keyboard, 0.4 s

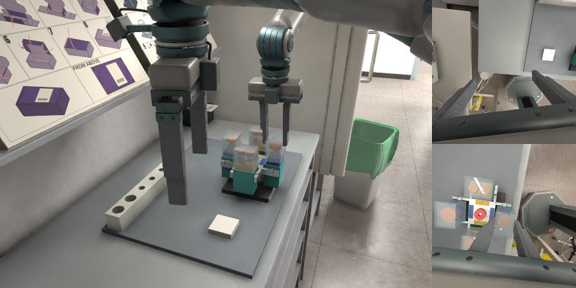R 152 406 827, 7 100 5, 92 -4 -39, 43. L -44 254 428, 0 100 0, 16 0 99, 128. Base. Camera 1484, -1 45 89, 100 2 0

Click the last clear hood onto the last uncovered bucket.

R> d1 f3 w1 k2 j3 x10
